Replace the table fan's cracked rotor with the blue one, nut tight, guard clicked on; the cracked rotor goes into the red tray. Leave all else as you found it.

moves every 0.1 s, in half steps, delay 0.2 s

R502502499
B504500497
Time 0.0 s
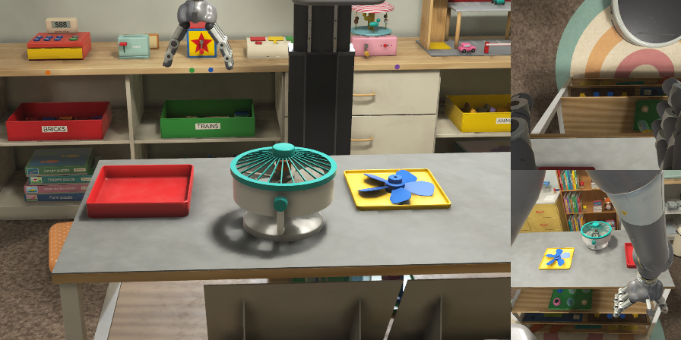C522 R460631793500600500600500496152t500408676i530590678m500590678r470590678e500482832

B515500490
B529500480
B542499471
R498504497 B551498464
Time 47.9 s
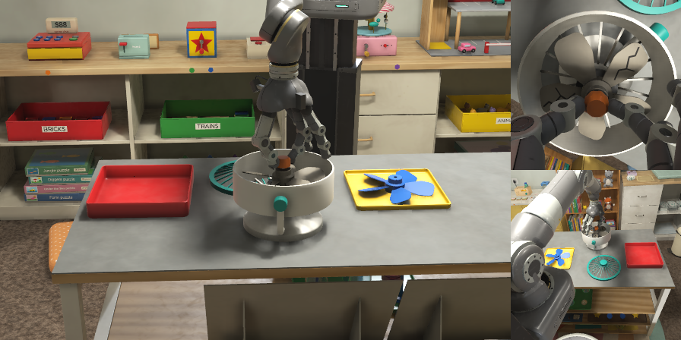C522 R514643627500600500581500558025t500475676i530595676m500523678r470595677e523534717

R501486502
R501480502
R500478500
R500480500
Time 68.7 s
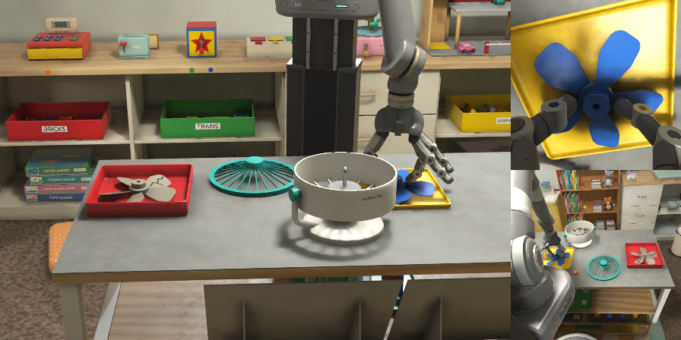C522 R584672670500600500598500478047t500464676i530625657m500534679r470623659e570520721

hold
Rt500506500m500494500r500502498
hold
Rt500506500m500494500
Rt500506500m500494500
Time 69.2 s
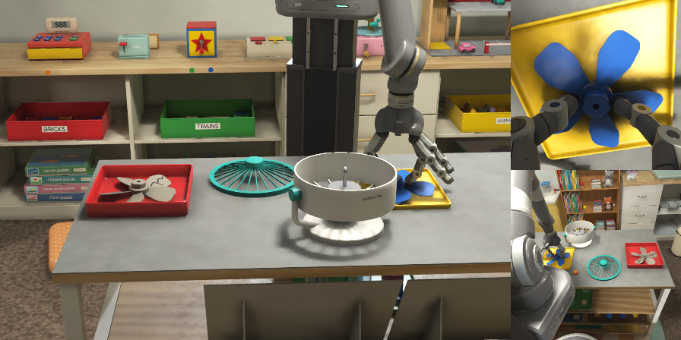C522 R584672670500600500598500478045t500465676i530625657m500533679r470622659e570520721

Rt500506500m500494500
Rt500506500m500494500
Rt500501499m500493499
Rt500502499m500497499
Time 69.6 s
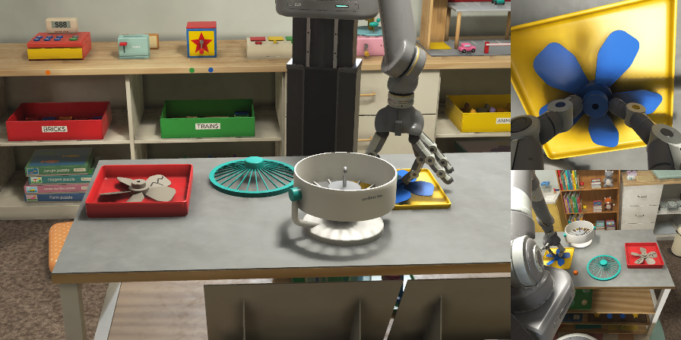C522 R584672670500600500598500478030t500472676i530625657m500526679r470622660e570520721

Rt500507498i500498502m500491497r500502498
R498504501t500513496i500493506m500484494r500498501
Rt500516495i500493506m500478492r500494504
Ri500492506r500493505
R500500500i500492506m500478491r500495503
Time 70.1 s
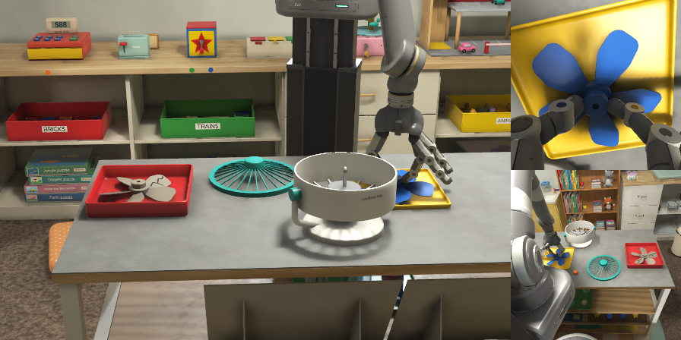C522 R584672670500600500598500478027t500473676i530622659m500524678r470619662e569520721

R500490500i500492506r500498501
R500474500i500492505m500477491r500501499
R500458500i500492505r500503498
R500438500i500492505
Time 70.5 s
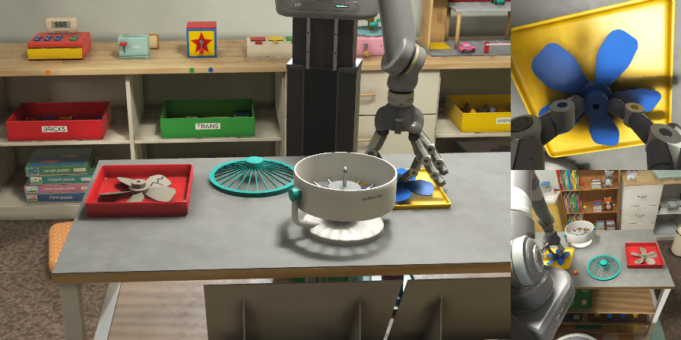C522 R584670670500600500598500478027t500474676i530611668m500524679r470604672e569519722

R500416500i500492505
R500400500i500493504
R498396501
R489398493
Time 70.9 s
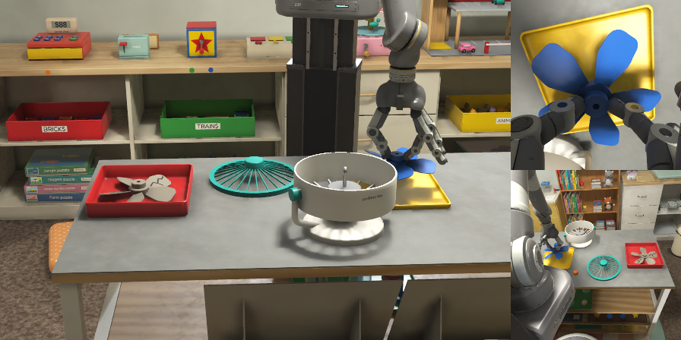C522 R584654670500600499598500478027t500474676i530601674m500524679r470605672e568509727

R470408481
R447428466
R426458454i500498500r500503498e463490501
R414484447e460510484
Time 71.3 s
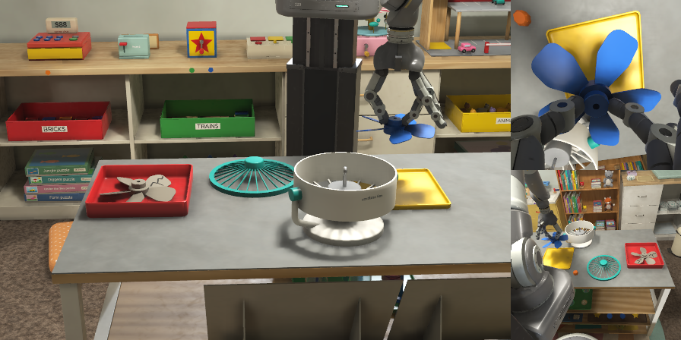C522 R581634669500600499598500478027t500474676i530598675m500524679r470605672e563495735

R409500442i500498501e456522477
R408504443e454528474
R408506443e455530476
R408504443e455534476
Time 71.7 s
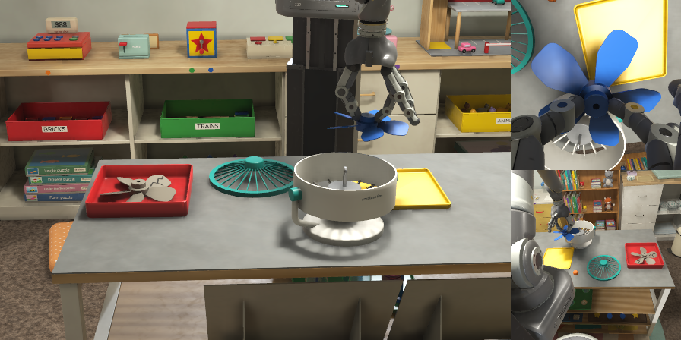C522 R561628656500600500598500478027t500474676i530596676m500524679r470605672e554496732

R408504443e455538476
R408504443e457542475
R409504445
R411504446
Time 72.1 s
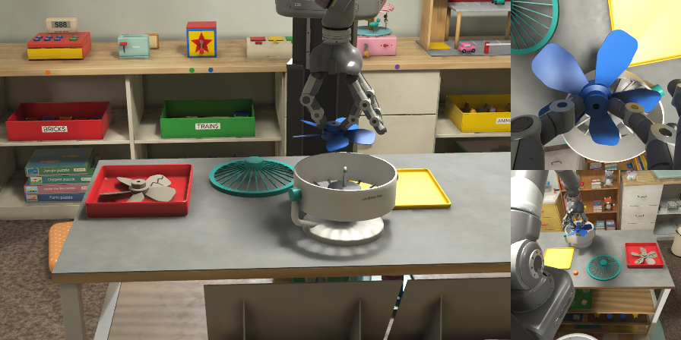C522 R543629645500600500598500478026t500474676i530596676m500524679r470605672e544505726

R414504447
R425506452
R444504466
R466502478
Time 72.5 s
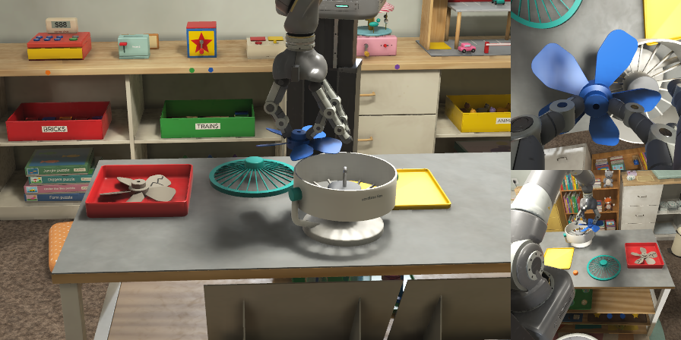C522 R523629633500600500598500478026t500474676i530596676m500524679r470605672e534518720

R485500490
hold
hold
hold
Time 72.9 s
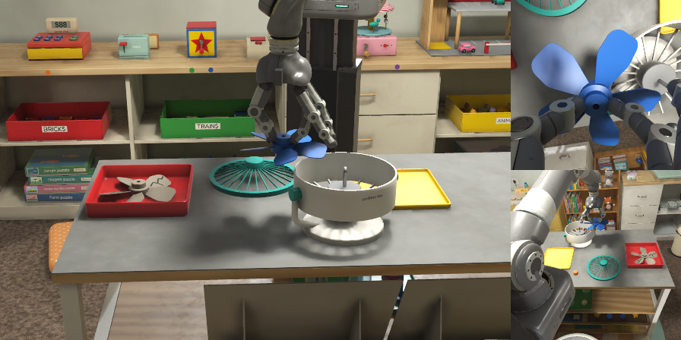C522 R514630627500600500598500478026t500474676i530596676m500524679r470605672e530526718

Ri500509496
hold
Ri500509495
Ri500508495
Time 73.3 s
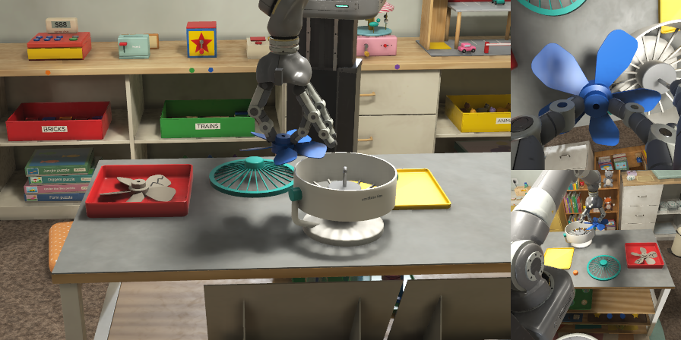C522 R514629627500600500598500478026t500474676i530598675m500524679r470605672e530526718

Ri500508495
Ri500508494
Ri500505496
Ri500503498
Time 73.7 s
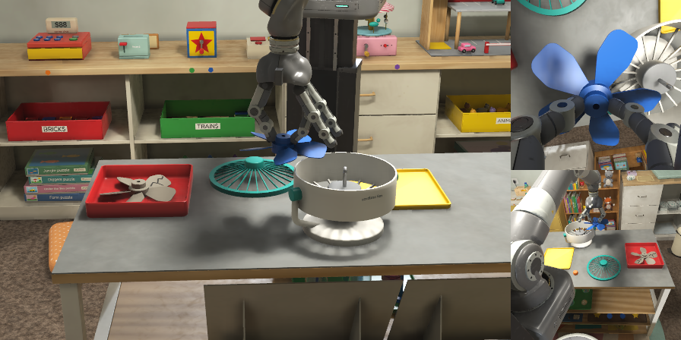C522 R514629627500600500598500478026t500474676i530612668m500524679r470605672e530526718

hold
hold
R520502498500512500500
R538502493500524500500
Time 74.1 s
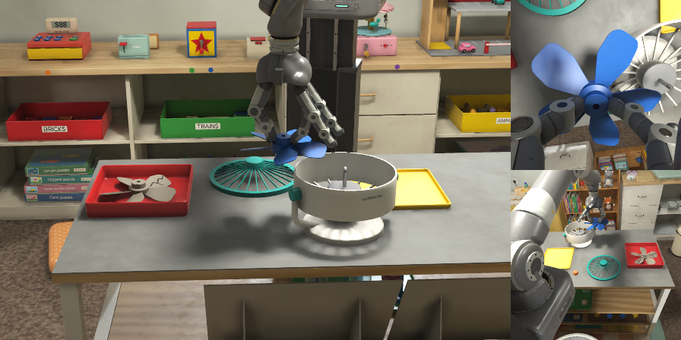C522 R514629627500600500598500478026t500474676i530613666m500524679r470605672e530525718

R546502491500528500500
R546502491500532500500
R543502493500534500500
R541502494500534500500
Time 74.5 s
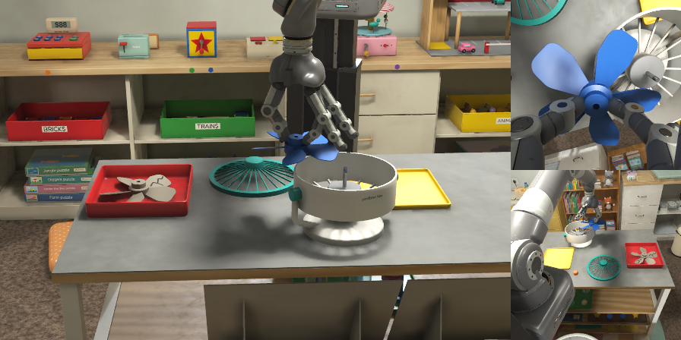C522 R521629626500600500593500464026t500474676i530614666m500524679r470605672e534526717

R540502492500534500500
R538502493500534500500
R538502493500534500500
R538502493499534498500
